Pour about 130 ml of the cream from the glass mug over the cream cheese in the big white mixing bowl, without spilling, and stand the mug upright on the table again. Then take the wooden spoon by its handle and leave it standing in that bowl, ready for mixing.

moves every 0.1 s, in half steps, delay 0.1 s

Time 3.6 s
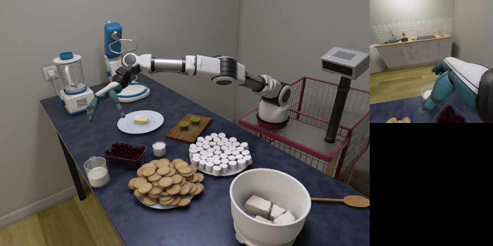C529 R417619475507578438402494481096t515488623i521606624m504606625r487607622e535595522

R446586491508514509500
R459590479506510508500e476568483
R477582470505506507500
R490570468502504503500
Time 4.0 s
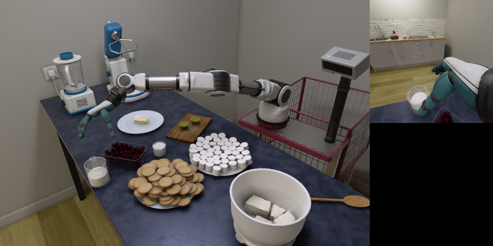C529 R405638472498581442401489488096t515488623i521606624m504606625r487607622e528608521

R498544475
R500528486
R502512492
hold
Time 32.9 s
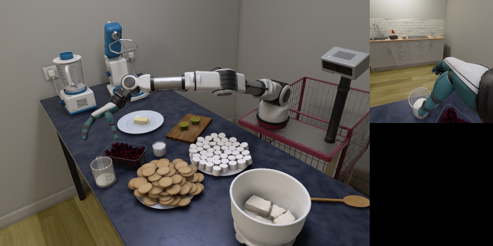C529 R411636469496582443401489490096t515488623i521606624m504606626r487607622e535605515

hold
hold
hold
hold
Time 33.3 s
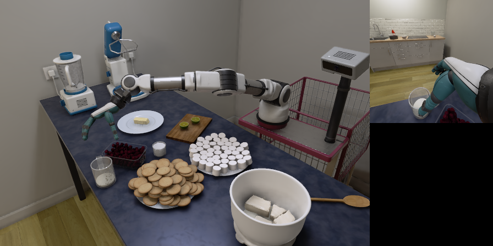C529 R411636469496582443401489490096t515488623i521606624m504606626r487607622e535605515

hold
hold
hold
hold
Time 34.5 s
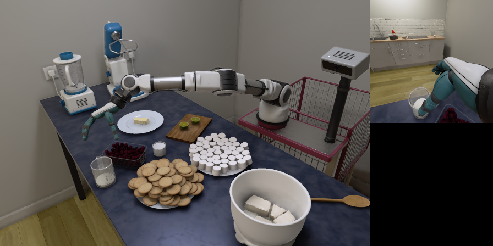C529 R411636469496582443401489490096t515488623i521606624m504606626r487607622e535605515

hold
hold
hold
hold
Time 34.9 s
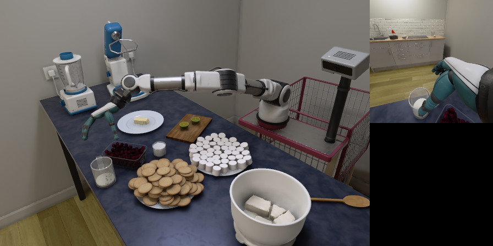C529 R411636469496582443401489490096t515488623i521606624m504606626r487607622e535605515

hold
hold
hold
hold
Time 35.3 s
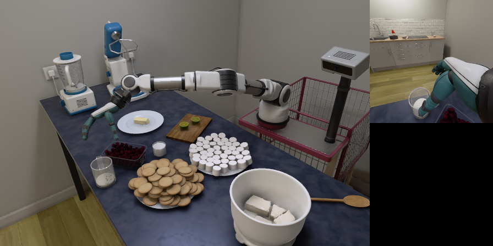C529 R411636469496582443401489490096t515488623i521606624m504606626r487607622e535605515

hold
hold
hold
hold
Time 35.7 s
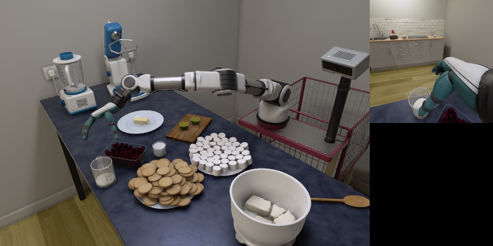C529 R411636469496582443401489490096t515488623i521606624m504606626r487607622e535605515

hold
hold
hold
hold
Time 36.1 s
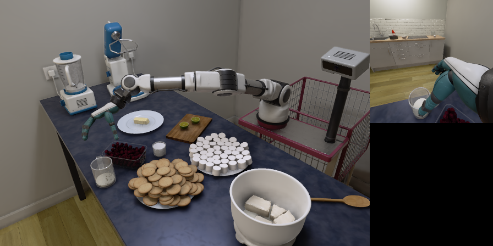C529 R411636469496582443401489490096t515488623i521606624m504606626r487607622e535605515

hold
hold
hold
hold
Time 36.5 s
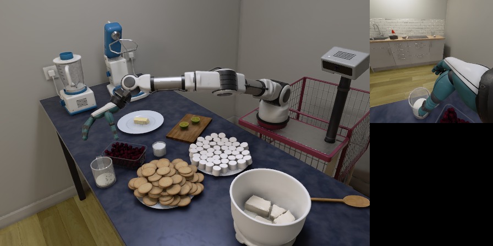C529 R411636469496582443401489490096t515488623i521606624m504606626r487607622e535605515

hold
hold
hold
hold
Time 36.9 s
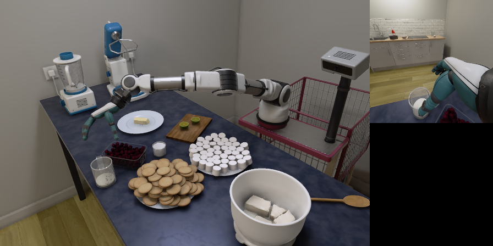C529 R411636469496582443401489490096t515488623i521606624m504606626r487607622e535605515

hold
hold
hold
hold
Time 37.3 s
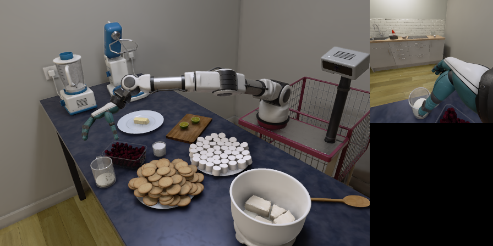C529 R411636469496582443401489490096t515488623i521606624m504606626r487607622e535605515

hold
hold
hold
hold
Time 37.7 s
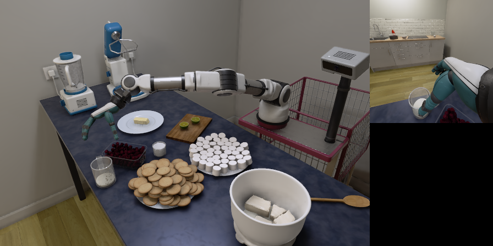C529 R411636469496582443401489490096t515488623i521606624m504606626r487607622e535605515

hold
hold
hold
hold
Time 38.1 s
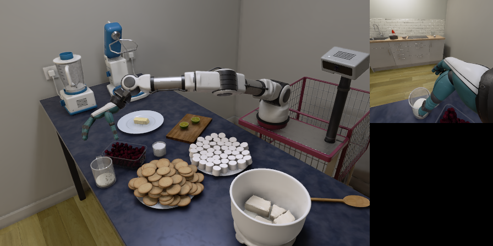C529 R411636469496582443401489490096t515488623i521606624m504606626r487607622e535605515

hold
hold
hold
hold
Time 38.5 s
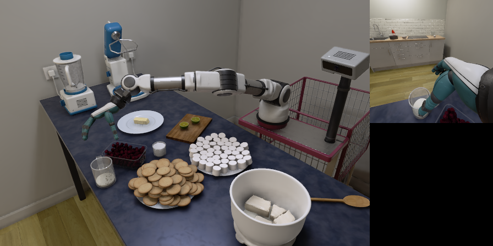C529 R411636469496582443401489490096t515488623i521606624m504606626r487607622e535605515

hold
hold
hold
hold
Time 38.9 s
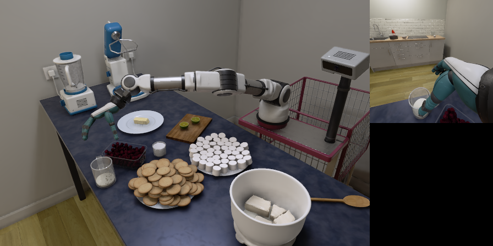C529 R411636469496582443401489490096t515488623i521606624m504606626r487607622e535605515

hold
hold
hold
hold
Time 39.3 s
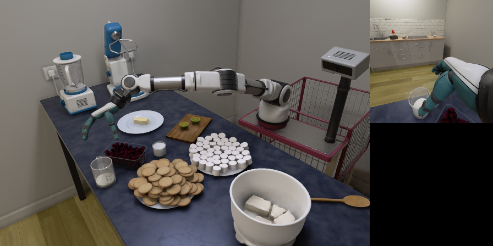C529 R411636469496582443401489490096t515488623i521606624m504606626r487607622e535605515

hold
hold
hold
hold
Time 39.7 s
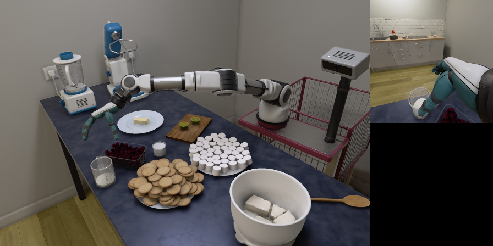C529 R411636469496582443401489490096t515488623i521606624m504606626r487607622e535605515

hold
hold
hold
hold
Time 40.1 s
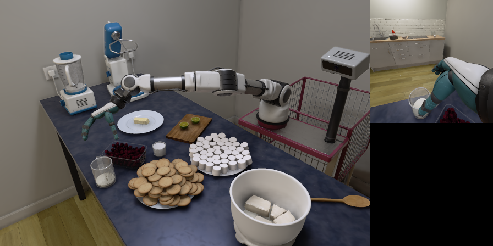C529 R411636469496582443401489490096t515488623i521606624m504606626r487607622e535605515

hold
hold
hold
hold
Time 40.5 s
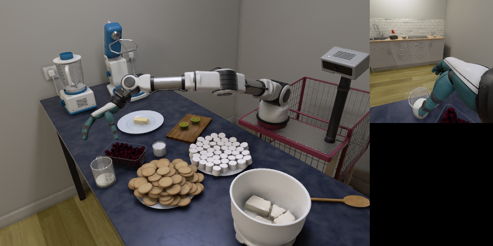C529 R411636469496582443401489490096t515488623i521606624m504606626r487607622e535605515

hold
hold
hold
hold
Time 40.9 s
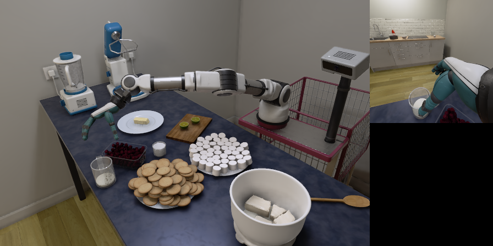C529 R411636469496582443401489490096t515488623i521606624m504606626r487607622e535605515

hold
hold
hold
hold
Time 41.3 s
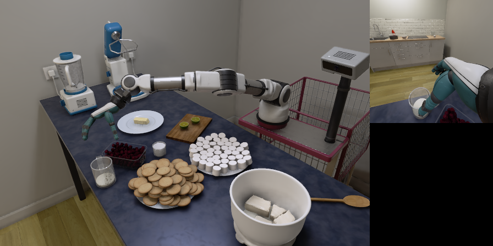C529 R411636469496582443401489490096t515488623i521606624m504606626r487607622e535605515

hold
hold
hold
hold
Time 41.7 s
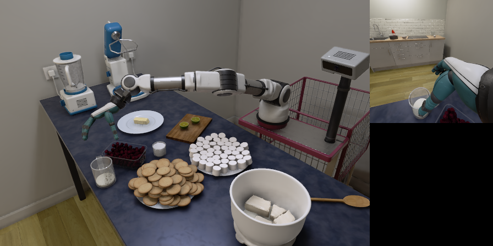C529 R411636469496582443401489490096t515488623i521606624m504606626r487607622e535605515

hold
hold
hold
hold
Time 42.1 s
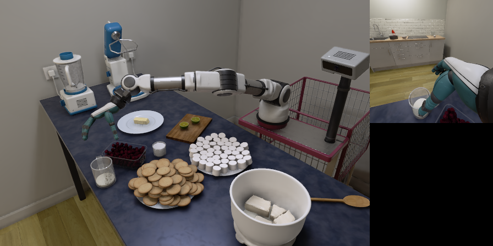C529 R411636469496582443401489490096t515488623i521606624m504606626r487607622e535605515

hold
hold
hold
hold
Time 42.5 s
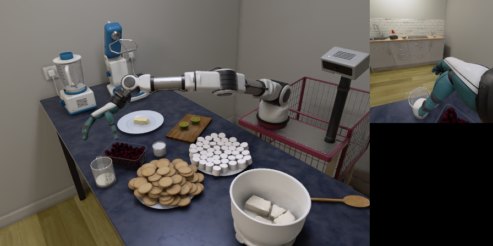C529 R411636469496582443401489490096t515488623i521606624m504606626r487607622e535605515

hold
hold
hold
hold
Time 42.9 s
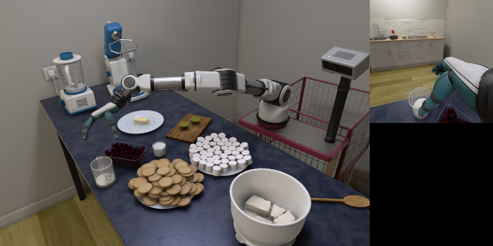C529 R411636469496582443401489490096t515488623i521606624m504606626r487607622e535605515

Ri499500500m500490500r500495501
Ri497500500m500463491r500473498
Ri495500500m501445468r501442478
Rm502454454r502443453
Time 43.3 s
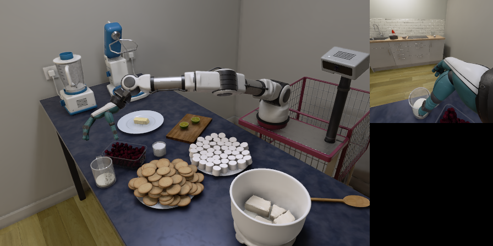C529 R411636469496582443401489490094t515488623i520606624m504589624r487596623e535605515

Rm502478461r503468450
Ri499500500m501494481
hold
Rm500500498r500500496
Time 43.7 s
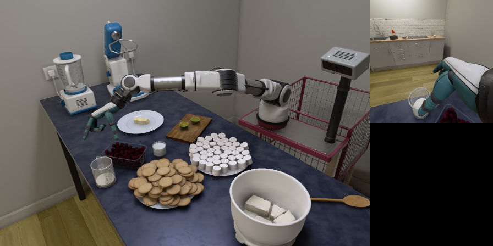C529 R411636469496582443401489490071t515488623i516606624m506544576r490540570e535605515

hold
Re497486514
Re496472527
Re496470529
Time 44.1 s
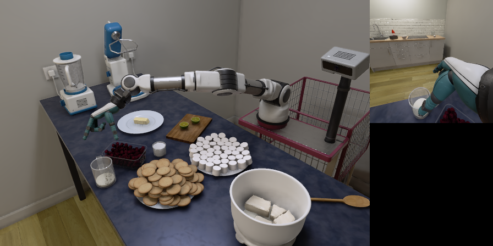C529 R411636469496582443401489490072t515488623i515606624m506544574r490540566e535603516

Re494474531
Re494476531
Re493480532
Re491484530
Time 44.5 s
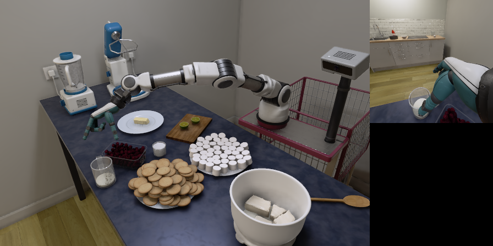C529 R411636469496582443401488490072t515488623i515606624m506544574r490540566e534597522

Re490486531
Re490488531
R504492499t500512501i499493502e490490528
R506486498t500516501i499488502e495492518
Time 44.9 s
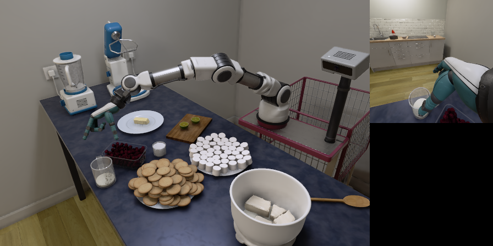C529 R411636469496582443401488490072t515488623i515606624m506544574r490540566e532593529

R513474498t500514498i500488501
R531462496t500510492i500489495
R551456489501496502500t501511485i500490490
R575452485502494503500t501509485i501488483
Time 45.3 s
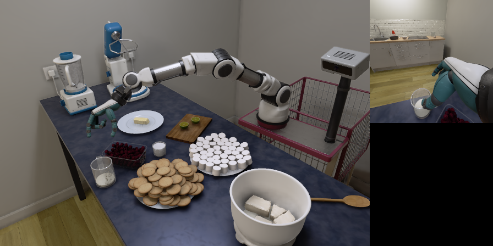C529 R414632469496582443401488490045t515507621i515590624m506544574r490540566e534588531

R591452481504492502500t501511490i501489487
R602450479505490504500t501510496i502490493
R603456478505486504500t500506499i501491499
R605458479508482504500i501495500
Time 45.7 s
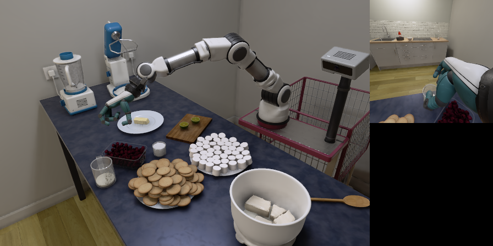C529 R431622465497583444402486484023t517521607i516574608m506544574r490540566e549572533

R609456479509480506500i500497500
R610458476510478508500
R607462476510476508500t501502500
R605468477510476508500t501503498i501495498m500500499r500500499
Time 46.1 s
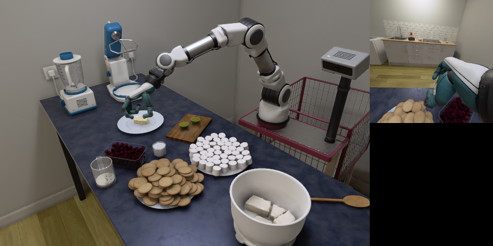C529 R454614461501586449406483470018t516523607i517569608m506544574r490540566e564559538

R611470475509476506500t500500499i500499500m500500501r500501500
R608476477509476506500t500500501m500500501r500500501
R612482477510476508500t500501501r500500501
R614488475510476508500i500501500
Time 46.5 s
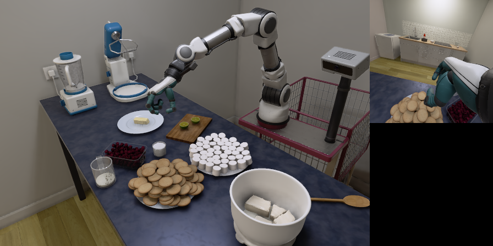C529 R476609456504589455414480453016t517524606i517567608m506543574r490540566e577551544

R612496477509478506500
R612502477509476506500
R612508477510476508500
R610514476510478508500
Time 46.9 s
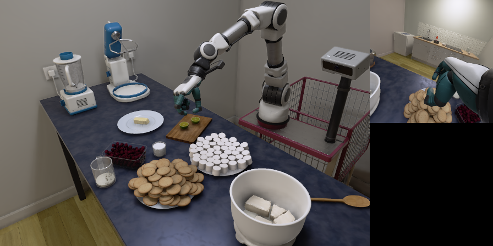C529 R500608452506592462425479438015t517526606i517568608m506544575r490540566e588546550

R610520476510478508500
R605526477509476506500
R608532477509476506500
R605538477508476509500
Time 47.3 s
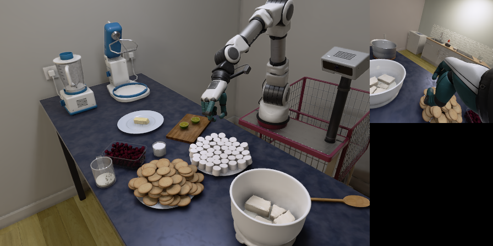C529 R523613447506595470437480425015t517526606i517568608m506544575r490540566e596544554

R603542478508476509500
R602546479510478508500
R601550477509478506500
R598552477509476506500
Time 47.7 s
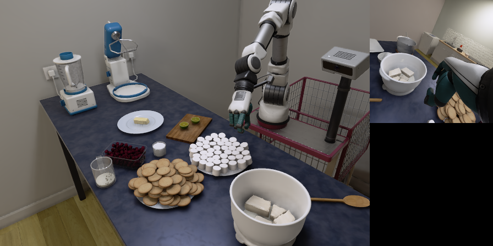C529 R545623443505597477453482414015t517526606i517568608m506544575r490540566e600543556

R598556477510476508500
R594556475510478508500
R591560474509478506500
R590566472507478507500
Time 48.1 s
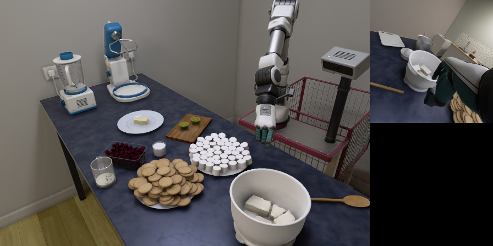C529 R565635439502599484469486406015t517526606i517568608m506544575r490540566e601544552

R586568470506482505500
R577572467506486505500
R573578465505488504500
R561582461502492503500
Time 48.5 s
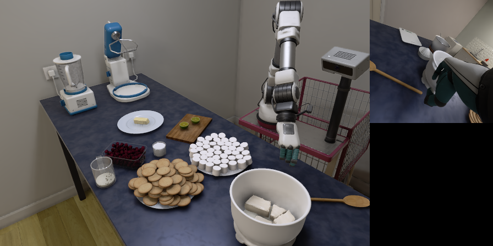C529 R582650432500599490482490402015t517526606i517568608m506544575r490540566e602547541

R545578462501494502500
R531570467
R516556474
R509536482
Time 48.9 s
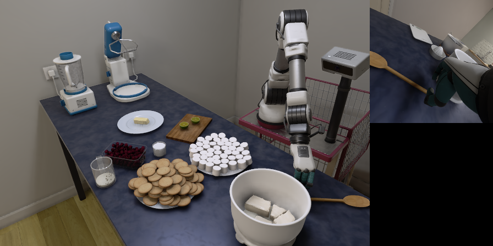C529 R592667425499600491487491401015t517526606i517568608m506544575r490540566e602553526

R504520488
hold
hold
hold
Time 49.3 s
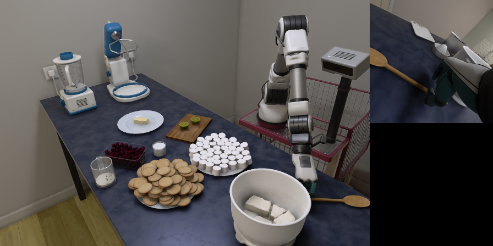C529 R593673422499600491487491401015t517526606i517568608m506544575r490540566e600556521

hold
hold
hold
R499498503
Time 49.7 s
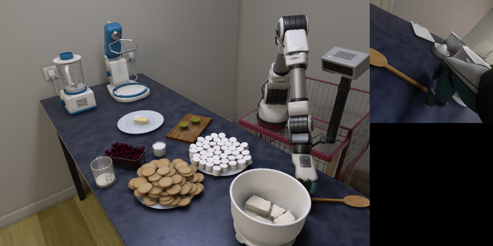C529 R593673422499600491487491401015t517526606i517568608m506544575r490540566e600556521

R499500503
hold
R501498502
hold
